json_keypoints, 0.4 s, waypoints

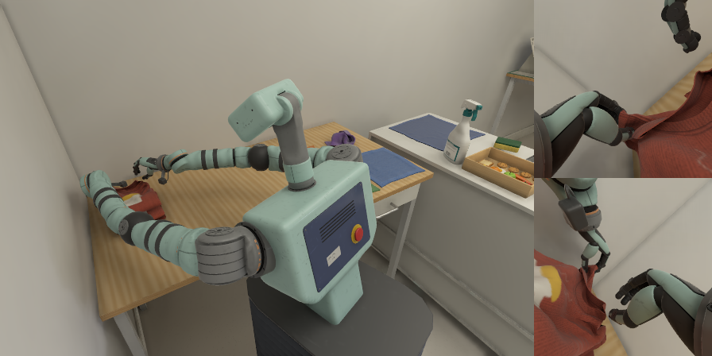R 790 118 899, 55 26 -79, 71 34 61, 18, tips 12 24 104, 18 55 105, 3 54 105. L 861 241 874, 45 -11 -89, -87 19 -46, 9, tips 13 -31 104, 18 -53 105, 3 -52 105. Base. Camera -275 483 1523, 60 -58 -55, -72 -70 -4
{"right": {"points": [723.5, 86.5, 993.9, 776.5, 111.1, 887.4, 803.5, 124.0, 910.6], "thumb": [12.4, 24.1, 103.9], "index": [18.2, 54.8, 105.2], "middle": [3.5, 54.2, 105.1]}, "left": {"points": [807.2, 254.2, 981.1, 848.1, 244.0, 867.9, 873.2, 238.6, 881.1], "thumb": [12.6, -30.8, 103.8], "index": [17.7, -53.0, 104.8], "middle": [3.3, -51.6, 105.0]}, "base": [0.0, 0.0, 0.000]}

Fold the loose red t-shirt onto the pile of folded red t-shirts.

{"right": {"points": [721.8, 84.6, 996.3, 774.4, 109.2, 889.6, 801.4, 122.0, 912.5], "thumb": [12.5, 23.8, 104.0], "index": [18.2, 54.9, 105.2], "middle": [3.5, 54.3, 105.1]}, "left": {"points": [806.4, 254.3, 979.6, 847.4, 244.1, 866.3, 872.5, 238.6, 879.6], "thumb": [12.8, -31.2, 103.8], "index": [17.6, -53.3, 104.9], "middle": [3.3, -52.6, 105.0]}, "base": [0.1, -0.1, 0.000]}
